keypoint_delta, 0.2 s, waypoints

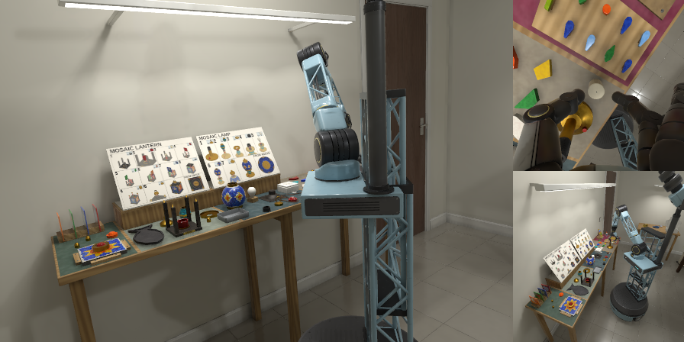R 483 419 1893, 12 99 9, 87 -6 -49, 48, tips 0 -36 176, 30 124 157, 0 35 178, -30 124 157. Base. Camera 502, -2 20 98, 100 9 0

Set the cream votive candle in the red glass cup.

R499534501t500500500i500500500m500500500r500500500 B500500500
